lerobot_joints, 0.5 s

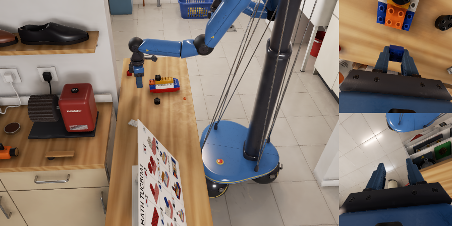R joints 1 -31 141 0 -110 -1, 236 -218 157, 0 0 -100, 0 100 0, 50. L joints 6 21 72 0 -92 17, 559 267 62, 0 0 -100, -40 92 0, 31. Torso joints 832. Base. Camera 100 1519 1034, 17 -73 -67, -97 -23 0
{"right_j1.pos": 0.8, "right_j2.pos": -31.0, "right_j3.pos": 141.1, "right_j4.pos": 0.0, "right_j5.pos": -110.0, "right_j6.pos": -1.0, "right_grip.pos": 53, "left_j1.pos": 6.1, "left_j2.pos": 20.7, "left_j3.pos": 71.7, "left_j4.pos": -0.1, "left_j5.pos": -92.2, "left_j6.pos": 17.3, "left_grip.pos": 32, "t1.pos": 831.7, "forward.pos": 0.0, "left.pos": 0.0, "turn_left.pos": 0.0}

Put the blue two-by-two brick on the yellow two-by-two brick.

{"right_j1.pos": 0.8, "right_j2.pos": -31.1, "right_j3.pos": 141.2, "right_j4.pos": 0.1, "right_j5.pos": -109.9, "right_j6.pos": -1.1, "right_grip.pos": 53, "left_j1.pos": 3.6, "left_j2.pos": 12.7, "left_j3.pos": 94.2, "left_j4.pos": 0.0, "left_j5.pos": -107.0, "left_j6.pos": 18.7, "left_grip.pos": 0, "t1.pos": 831.7, "forward.pos": 0.0, "left.pos": 0.1, "turn_left.pos": 0.0}
